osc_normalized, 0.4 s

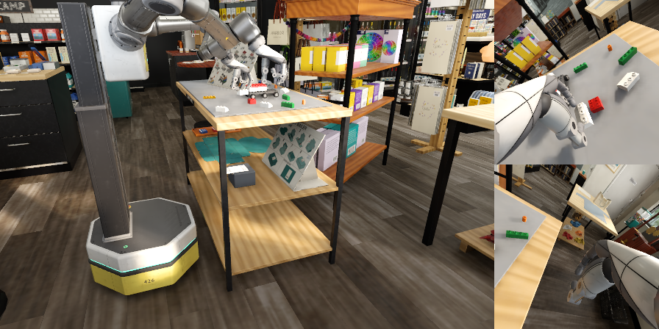R 564 -426 991, 0 0 -100, 97 -25 0, 5, tips 17 35 122, 18 66 124, 7 47 80, -11 44 71. L 552 -74 923, 0 0 -100, -97 -25 0, 23, tips 15 -23 122, 17 -77 124, 7 -47 71, -11 -45 63. Base. Camera 85 -1538 1167, 29 88 -38, 95 -32 -2

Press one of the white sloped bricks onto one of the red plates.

[-0.001, 0.002, 0.000, 0.000, 0.000, 0.000, 0.90, 0.000, 0.000, 0.000, 0.000, 0.000, 0.000, 0.000, 0.000, 0.000, 0.000, 0.000, 0.000, 0.242, 0.373, 0.222, -0.002, -0.001, -0.110, 0.85, 0.000, 0.000, 0.000, 0.000, 0.000, 0.000, 0.000, -0.003, -0.012, 0.000, -0.006, -0.012, 0.000, 0.000, 0.000]
